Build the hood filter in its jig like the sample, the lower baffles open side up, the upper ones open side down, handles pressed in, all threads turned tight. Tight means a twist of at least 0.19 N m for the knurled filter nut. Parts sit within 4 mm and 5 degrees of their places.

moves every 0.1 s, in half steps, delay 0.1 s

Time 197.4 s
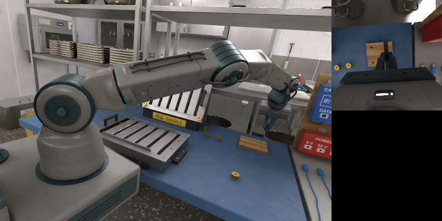C519 R622576441516592537591500458011e539509372

hold
hold
B495500500
R500498500 B483500500
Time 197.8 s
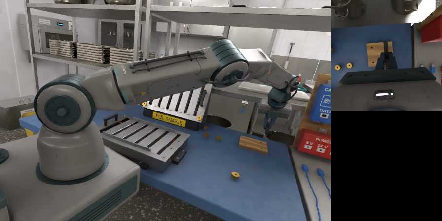C519 R622576441516592537591500458011e539509372

B468500501
B459500501
B461500501
B473500500
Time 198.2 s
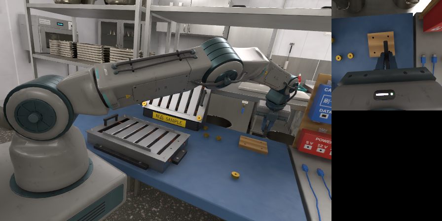C519 R614575429516592537591500458011e532509363

hold
hold
hold
hold
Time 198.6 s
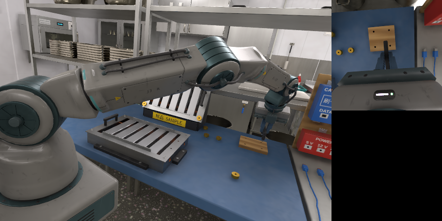C519 R611576426516592537591500459011e528509357

hold
hold
R480500495
R455500490
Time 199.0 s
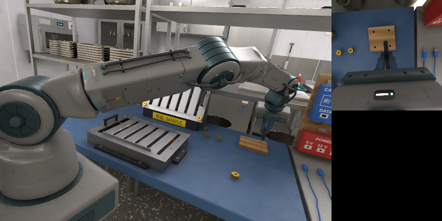C519 R611575426516592537591500458011e528509358

R429498483
R412502480
R402502477500502500500
R398502477
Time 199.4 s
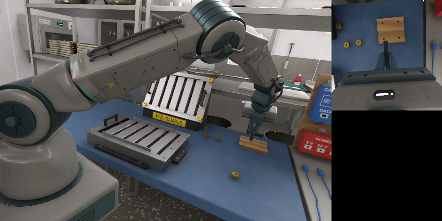C519 R595576422517591537591500458011e523493348

R398504477
R399504478
R399504478499500502500
R399504478
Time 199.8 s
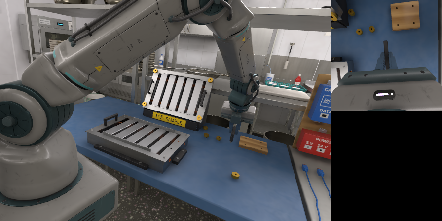C519 R573576417518591537590500457011e513476342

R399504478
R401502479
R401502479502502501500
R402502477
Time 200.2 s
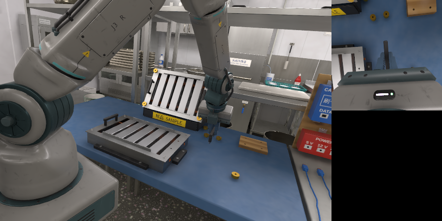C519 R551577412518591537590500456011e501464340

R402502477
R406502479499500502500
R420502483
R435502485
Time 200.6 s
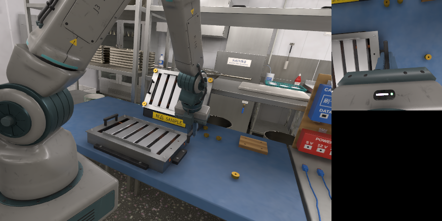C519 R531577407518591537590500455011e489455340

R455502490
R473502495
R488502497
hold
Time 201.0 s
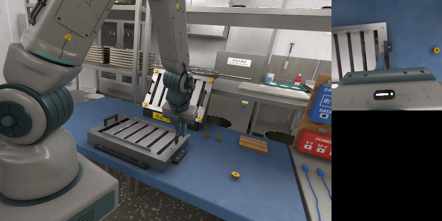C519 R522577405518591537590500456011e483452341

hold
hold
R489510507500502500500
R479518511499502502500
R482522510
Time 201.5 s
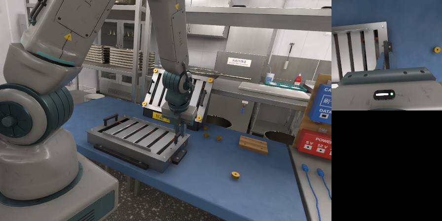C519 R521578405518591537589500455011e483452342

R492520505
R497518501
R499512502
R500506500
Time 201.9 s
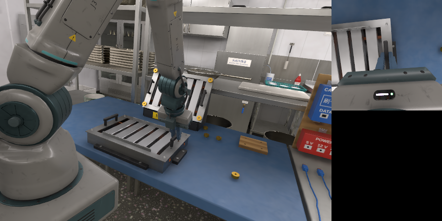C519 R519583407517592536589501455011e484453347

hold
hold
R500506500
R500512500
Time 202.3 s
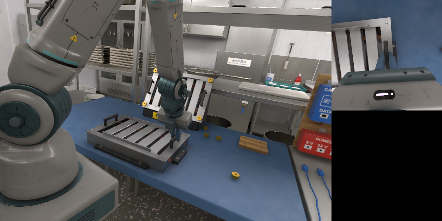C519 R519584407517592536589501455011e484454348

R500514500
R502516501
R502520501
R502522501
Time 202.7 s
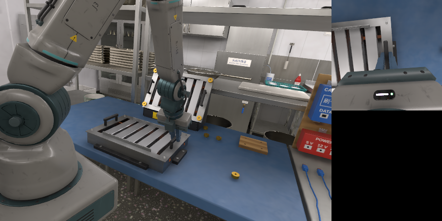C519 R518584407518591537589500455011e485454349

hold
R500522500
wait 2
R500510500
R500500500
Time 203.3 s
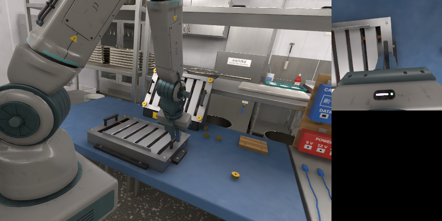C519 R518585407519591537589500455011e485454349

R500496500
R500494500
R500494500
hold
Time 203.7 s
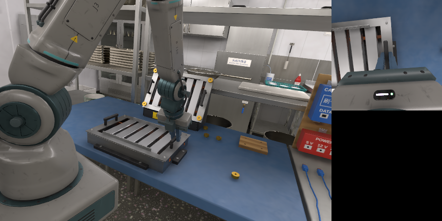C519 R518584407518592536589500455011e484454348

hold
hold
R500502500
R500504500500500500515
hold
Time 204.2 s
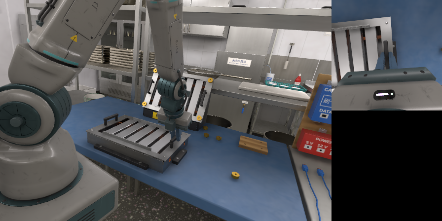C519 R519584407518592536589500455011e484454348

R498500499499500502500
hold
hold
hold
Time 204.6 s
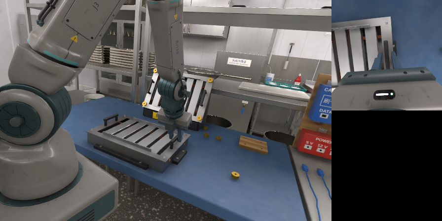C519 R518584407517592536589501455026e485454348

R497482494
R497462482500498500500
R512452468494488499500
R533454459489476498500
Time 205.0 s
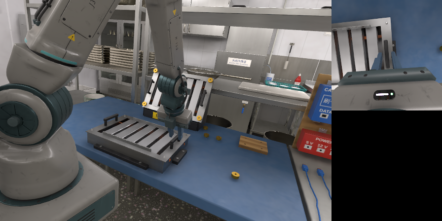C519 R518580405517592536590501455026e482452344

R561476459485464498500
R581500462481454500516
R591516463479450499500
R592518462478450498500
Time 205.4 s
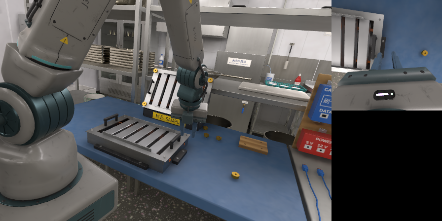C519 R530575397510595529598496480042e488455330

R591516461479450497500
R591514463479450497500
R590516462479452497500
R586514465479452497500
